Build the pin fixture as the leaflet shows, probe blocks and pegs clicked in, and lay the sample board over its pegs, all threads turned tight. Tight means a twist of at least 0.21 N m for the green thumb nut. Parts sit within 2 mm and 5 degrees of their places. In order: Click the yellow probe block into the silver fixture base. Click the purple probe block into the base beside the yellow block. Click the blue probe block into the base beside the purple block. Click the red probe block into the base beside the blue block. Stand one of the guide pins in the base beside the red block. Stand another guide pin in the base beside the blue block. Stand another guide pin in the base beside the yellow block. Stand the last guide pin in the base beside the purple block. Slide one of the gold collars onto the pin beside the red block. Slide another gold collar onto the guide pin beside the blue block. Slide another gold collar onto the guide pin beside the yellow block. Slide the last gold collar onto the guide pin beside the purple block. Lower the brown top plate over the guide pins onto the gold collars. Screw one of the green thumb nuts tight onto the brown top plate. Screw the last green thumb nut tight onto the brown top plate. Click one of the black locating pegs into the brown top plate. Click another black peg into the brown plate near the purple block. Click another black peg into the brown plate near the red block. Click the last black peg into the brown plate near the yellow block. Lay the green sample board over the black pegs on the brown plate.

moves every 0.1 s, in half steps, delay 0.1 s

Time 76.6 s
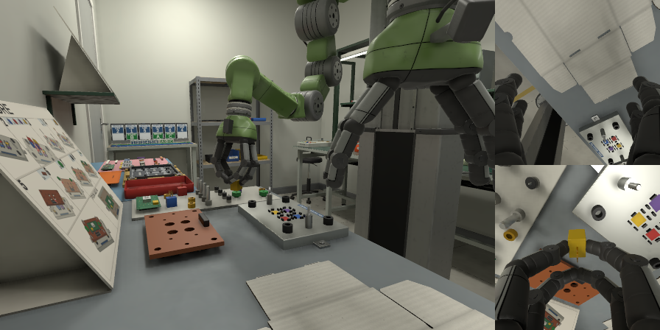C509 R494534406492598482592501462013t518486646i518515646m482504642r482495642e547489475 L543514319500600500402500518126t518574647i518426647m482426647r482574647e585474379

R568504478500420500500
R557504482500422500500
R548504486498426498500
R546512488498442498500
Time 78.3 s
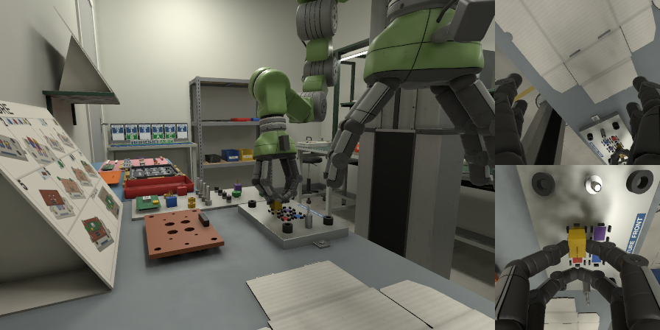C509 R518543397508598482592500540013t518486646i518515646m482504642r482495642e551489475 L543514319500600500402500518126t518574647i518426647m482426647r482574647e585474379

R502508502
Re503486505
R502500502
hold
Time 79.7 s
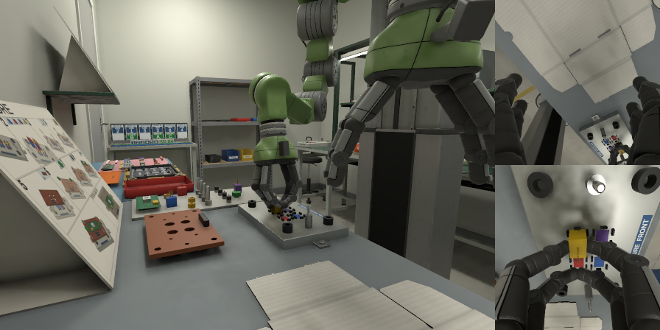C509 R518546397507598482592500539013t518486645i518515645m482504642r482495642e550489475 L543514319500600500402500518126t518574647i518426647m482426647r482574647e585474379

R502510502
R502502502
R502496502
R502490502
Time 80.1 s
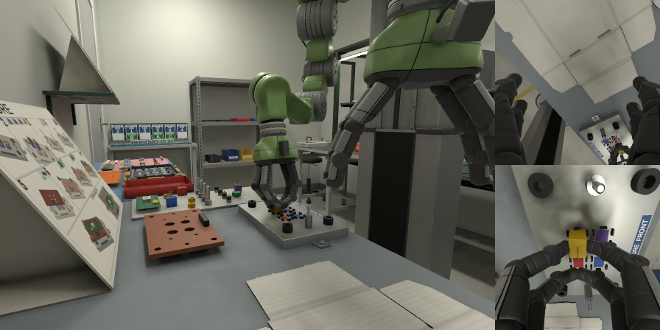C509 R518546397508598482592500539013t518486645i518515646m482504642r482495642e550489475 L543514319500600500402500518126t518574647i518426647m482426647r482574647e585474379

R502490502
R502490502
hold
hold
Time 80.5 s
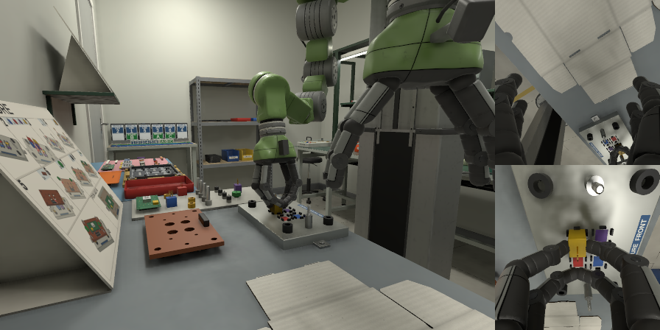C509 R518545397508598482592500539013t518486645i518515646m482504642r482495642e551489475 L543514319500600500402500518126t518574647i518426647m482426647r482574647e585474379

Rt500521490i500469484m500479488r500522488
R502490502500502500500t500507497i500489496m500492496r500508496 L502498502
Rt500499500i500501500m500501500r500499500
R502492502500500502500
Rt500499499i500501499m500501499r500499499
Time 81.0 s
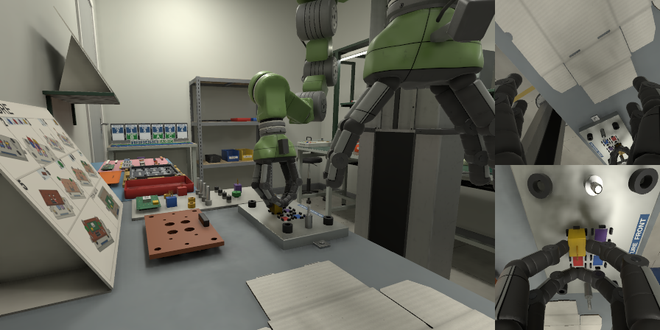C509 R518545397508598481592499539016t519484646i518516647m482506643r482493643e551489476 L543514319500600500402500518126t518574647i518426647m482426647r482574647e585474379

R501498504502500500500t500498500i500501500m500502500r500499500
R502482502t500494500i500505500m500508501r500492501
R499464504t500491501i500508500m500514503r500487503
R494454519t500494501m500514503r500486503
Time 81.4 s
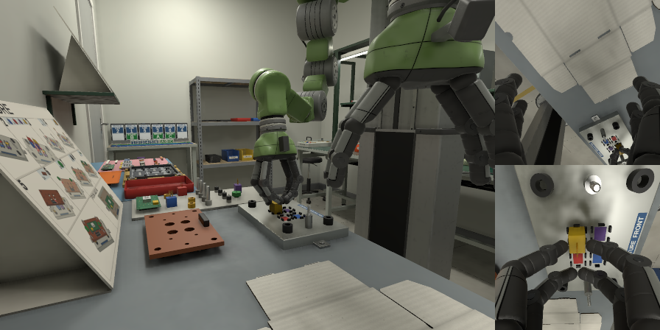C509 R518543397508598482592500539022t519481646i518519647m482509643r482491643e551489475 L543514319500600500402500518126t518574647i518426647m482426647r482574647e585474379

R488456536500496500500i500504500m500511502r500490502
R485468550504476501500m500506501r500494501
R484484560507452504500m500504501
R479496577509434506500r500498501
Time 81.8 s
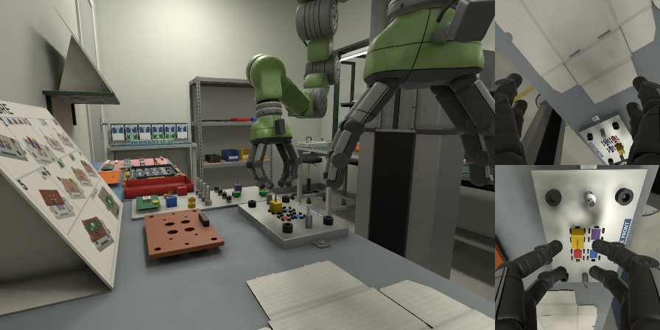C509 R516534403508598483590500544034t519475647i518525646m482523646r482477646e551486478 L543514319500600500402500518126t518574647i518426647m482426647r482574647e585474379

R473502594509426506500
R468504608508422508500
R464504615506420510500
R461506620506420510500
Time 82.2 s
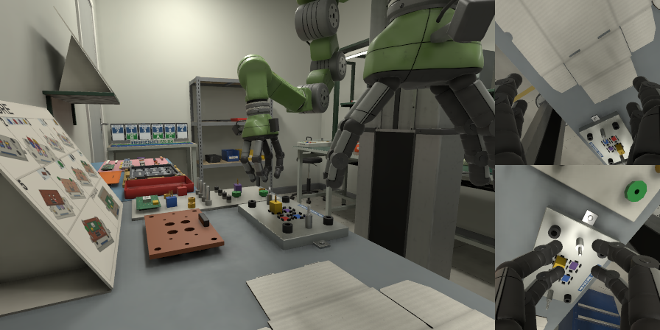C509 R510534421510599492557501582034t519475647i518525647m482525646r482475647e554482483 L543514319500600500402500518126t518574647i518426647m482426647r482574647e585474379

R461506620506420512500
R465506609504422511500e535490526
R469506593504424511500e535504518
R472512580502438511500e528514510
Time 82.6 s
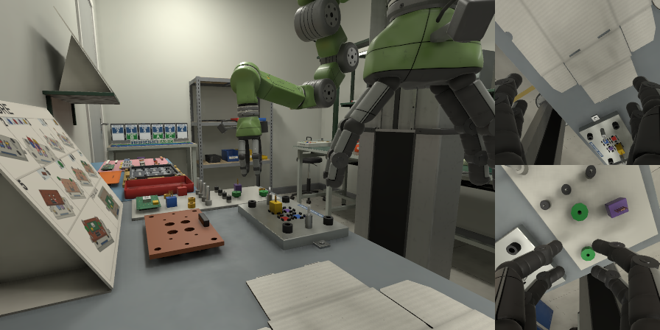C509 R501535446504600498499502600034t519475647i518525647m482525646r482475647e563478491 L543514319500600500402500518126t518574647i518426647m482426647r482574647e585474379

R476516568502456509500 Le500494500
R483522549501476504500
R489526532
R496522518
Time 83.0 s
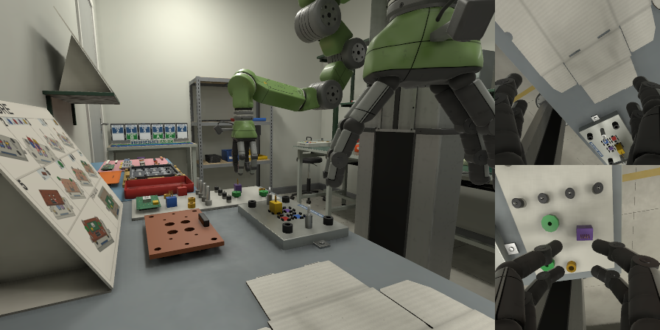C509 R497537458500600499472501596034t519475647i518525647m482525646r482475647e566479492 L543514319500600500402500518126t518574647i518426647m482426647r482574647e585474379

Re498520498
Re500516500
hold
hold
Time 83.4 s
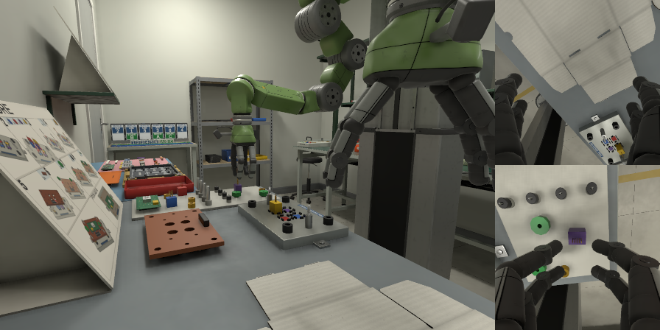C509 R496540460500600500472500596034t519475647i518525647m482525646r482475647e566482491 L543514319500600500402500518126t518574647i518426647m482426647r482574647e585474379

hold
hold
R502512500
R502524500
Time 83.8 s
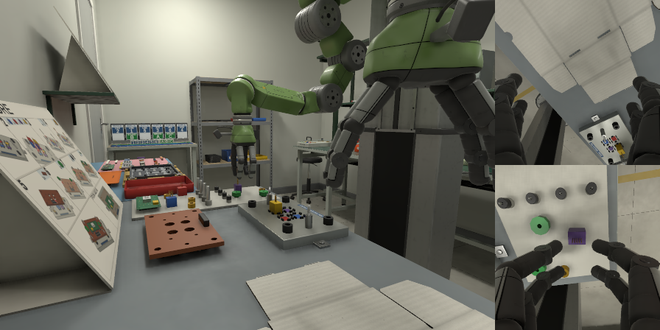C509 R496540460500600500472500596034t519475647i518525647m482525646r482475647e566482491 L543514319500600500402500518126t518574647i518426647m482426647r482574647e585474379

R502530502500502500500
R502528502
R502528500
R504526501
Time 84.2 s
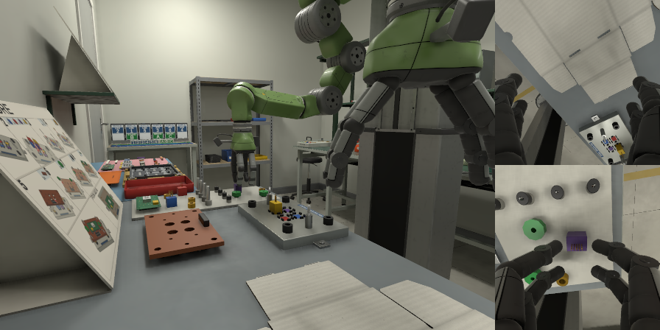C509 R496546460500600500472500596034t519475647i518525647m482525646r482475647e566484491 L543514319500600500402500518126t518574647i518426647m482426647r482574647e585474379

R502516502
hold
R502500500
hold
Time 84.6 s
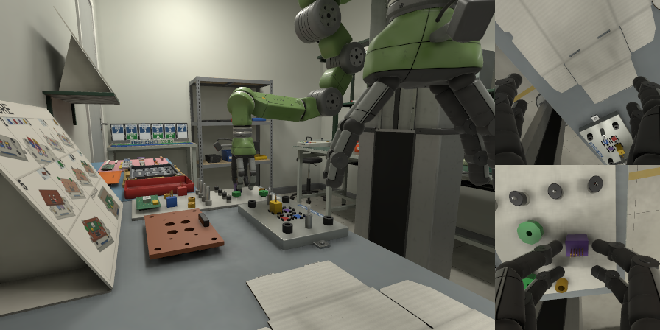C509 R496549460500600500472500596034t519475647i518525647m482525646r482475647e566485492 L543514319500600500402500518126t518574647i518426647m482426647r482574647e585474379

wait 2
Rt500505500i500495500m500495500r500506500
Ri500490500m500490500
Rt500505500i500495500r500506500
Rt500505500i500495500m500495500r500506500
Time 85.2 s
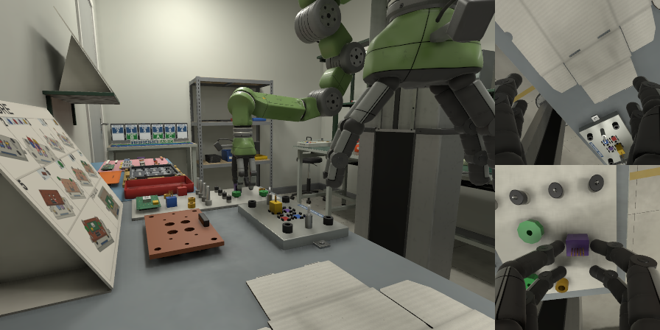C509 R496549459500600500472500596025t519479647i518520647m482519646r482479647e566485492 L543514319500600500402500518126t518574647i518426647m482426647r482574647e585474379

Rt500506498i500492497m500494498r500507497
Rt500516493i500476490m500480491r500522490
Rt500525487i500463479m500468481r500533481
Rt500528485i500460476m500470481r500530481
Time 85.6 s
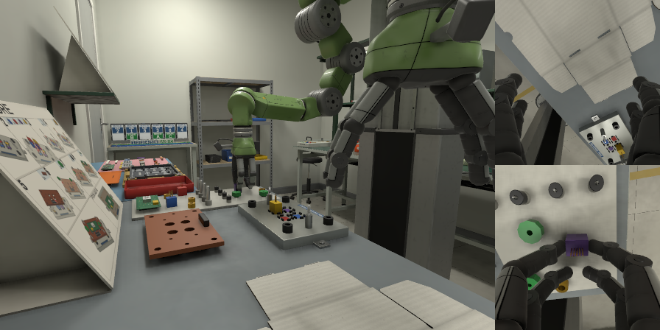C509 R496549459500600500472500596021t519482646i518518646m482510644r482490644e566485492 L543514319500600500402500518126t518574647i518426647m482426647r482574647e585474379

R502490498t500529485i500459475r500526484
R506472493t500528486i500459476r500525485
R518458473
R532456448500496500500
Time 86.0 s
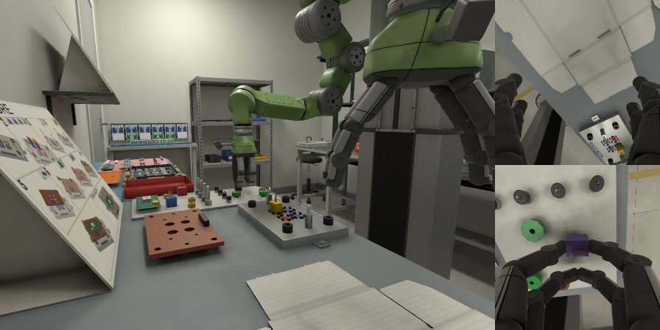C509 R497547459500600500472500596019t519483646i518518646m482505641r482495641e567484492 L543514319500600500402500518126t518574647i518426647m482426647r482574647e585474379

R548460425500494500500
R556464408500492500500
R559468401500492498500
R560470397498492498500
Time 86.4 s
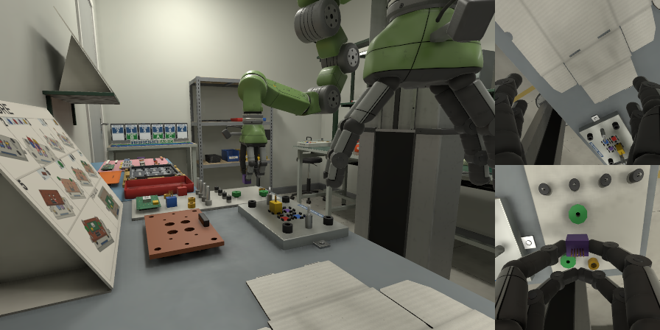C509 R507538442499600501468499595019t519483646i518518646m482505641r482495641e563482493 L543514319500600500402500518126t518574647i518426647m482426647r482574647e585474379

R562472399498492498500
R562472399498492498500
R562478399498492500500
R559494401498492500500
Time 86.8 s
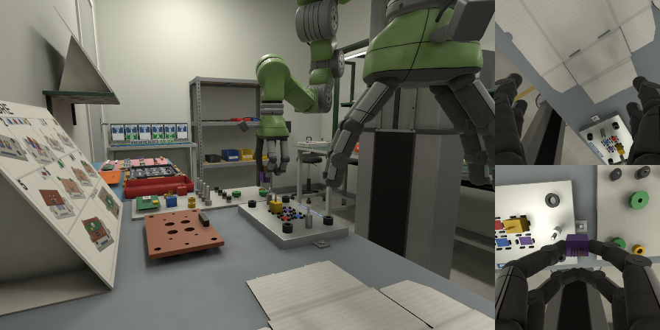C509 R517533424499600501464499593019t519483646i518518646m482505641r482495641e558482488 L543514319500600500402500518126t518574647i518426647m482426647r482574647e585474379

R549522419498494498500
R532548448
R516556475
R506548493
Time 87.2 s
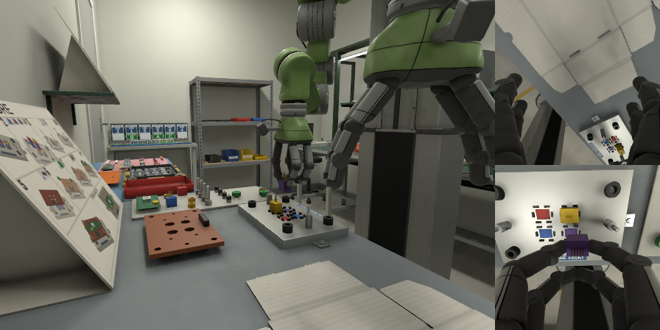C509 R527537407500600501460499592019t519483646i518518646m482505641r482495641e554484478 L543514319500600500402500518126t518574647i518426647m482426647r482574647e585474379

R502530500
R502514502
hold
hold
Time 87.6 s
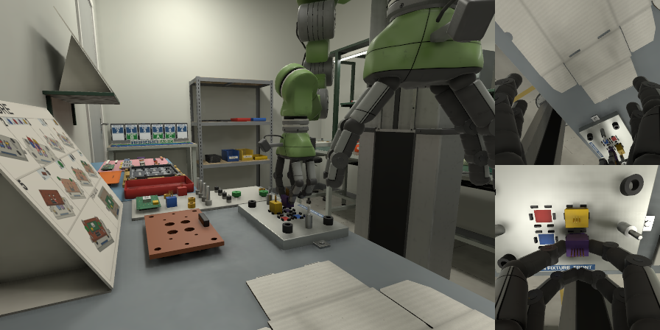C509 R528544406500600501460499592019t519483646i518518646m482505641r482495641e554487477 L543514319500600500402500518126t518574647i518426647m482426647r482574647e585474379

hold
hold
R500506502
R500510502
R502508502
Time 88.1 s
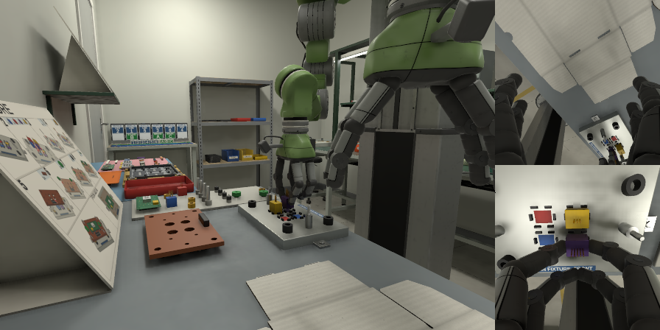C509 R528545405500600500460500592019t519483646i518518646m482505641r482495641e554487478 L543514319500600500402500518126t518574647i518426647m482426647r482574647e585474379

R502502502
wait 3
R502500502
R502502502
R502508502
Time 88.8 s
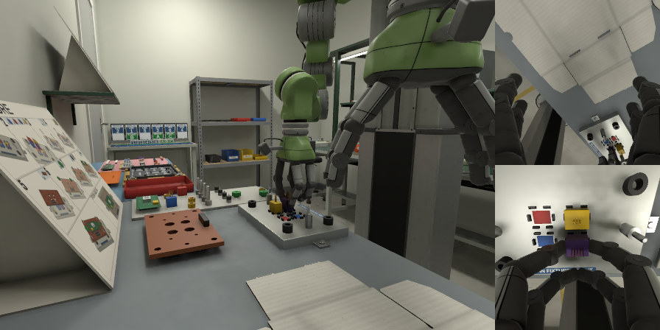C509 R528546406500600500460500592019t519483646i518518646m482505641r482495641e554488478 L543514319500600500402500518126t518574647i518426647m482426647r482574647e585474379

R500512502
R500516502
R502520502500502500500
R501520504
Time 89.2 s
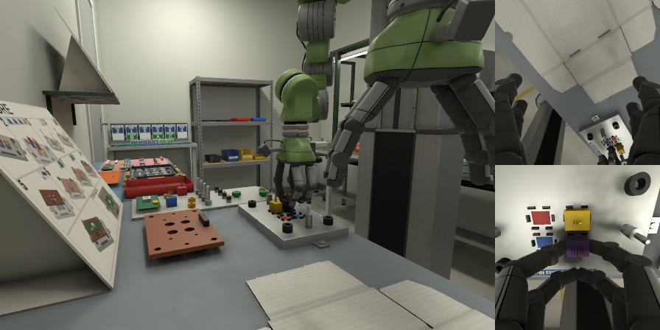C509 R528547405500600500460500592019t518483646i518518646m482505641r482495641e554488478 L543514319500600500402500518126t518574647i518426647m482426647r482574647e585474379

hold
R499510504
R499500504
R500494502
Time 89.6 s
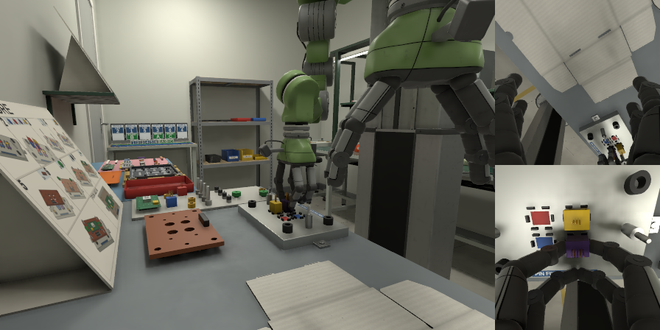C509 R528547406499600500461500592019t518483646i518518646m482505641r482495641e554488478 L543514319500600500402500518126t518574647i518426647m482426647r482574647e585474379

R500488502
R500488502
hold
hold
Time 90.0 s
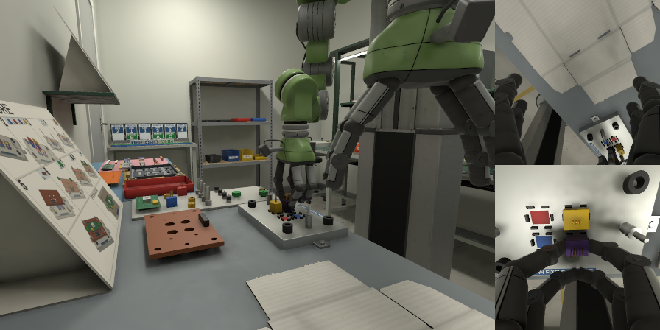C509 R528547406501600501460500592019t518482646i518517646m482505641r482495641e554488478 L542514318500600500402500518126t518574647i518426647m482426647r482574647e585474379

Rt500516494i500478491m500486493r500513493
Rt500501500i500499500m500499500r500501500
Rt500499500i500501500m500501500r500499500
Rt500499499i500501499m500501499
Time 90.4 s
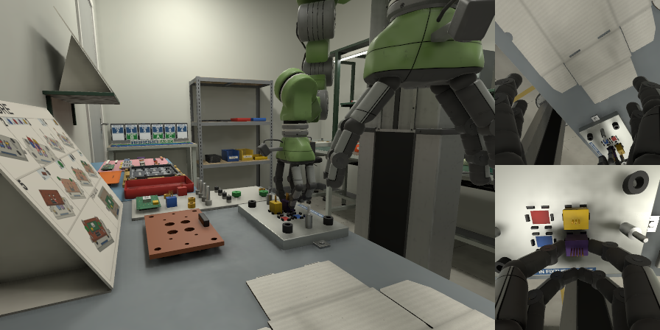C509 R528546406501600501461500592021t518481647i518518647m482506642r482495642e554488478 L543514319500600500402500518126t518574647i518426647m482426647r482574647e585474379

R502496502t500498499i500501499m500501499r500499499
R502496502500502500500t500498500i500501499m500502500r500498500
R502480502t500497500i500502499m500502500
R501460504t500499500r500498500
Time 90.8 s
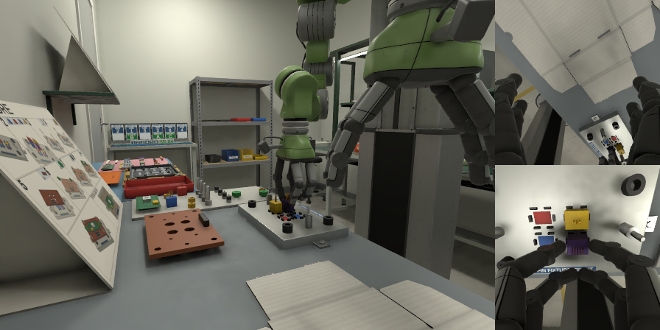C509 R528545405500600500461500592026t518479646i518521647m482508642r482493642e554487478 L543514319500600500402500518126t518574647i518426647m482426647r482574647e585474379

R495448505i500501500m500507502r500492502
R482446508m500509503r500490503
R449460517500498500500m500510504r500490504
R417476524m500507503r500493503
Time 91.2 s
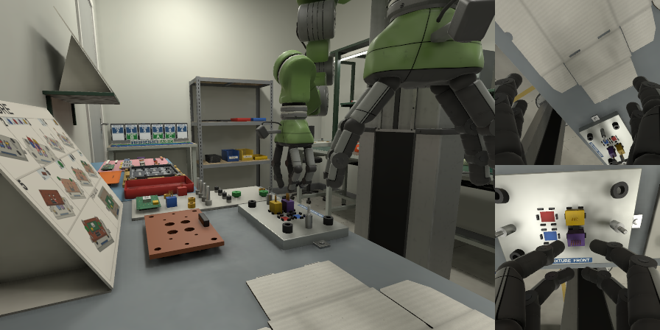C509 R526535406500600500461500592029t518478646i518523646m482514644r482486643e554484477 L543514319500600500402500518126t518574647i518426647m482426647r482574647e585474379

R393492529502498500500m500505502r500495502
R384500531502496502500
R382504533500496502500
R381506535500496502500r500499500
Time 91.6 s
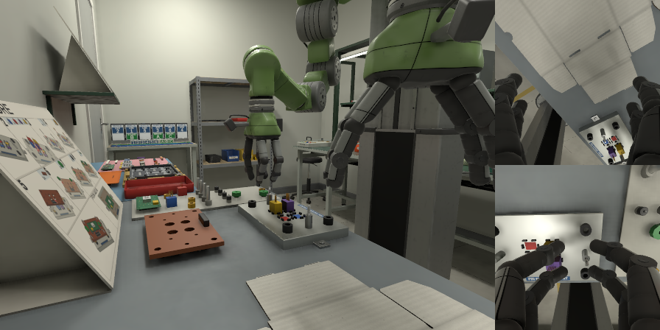C509 R506533411501600500459500591029t518478646i518523646m482521647r482479646e548482474 L543514319500600500402500518126t518574647i518426647m482426647r482574647e585474379

R382506533
R382504533500496502500
R382504533500496502500
R382506533500496502500
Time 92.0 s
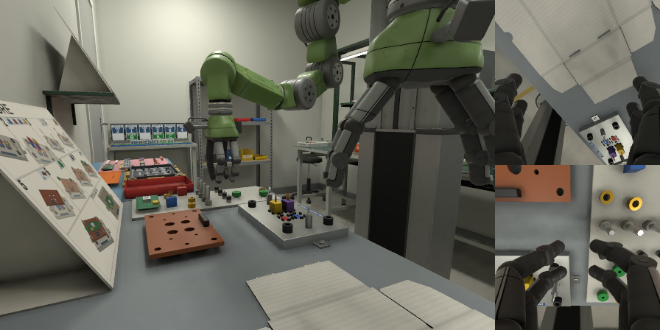C509 R481534418501600500457501590029t518478646i518523646m482522647r482478647e538480469 L543514319500600500402500518126t518574647i518426647m482426647r482574647e585474380

R391510531
R404516527499496504500
R432524520
R460528512
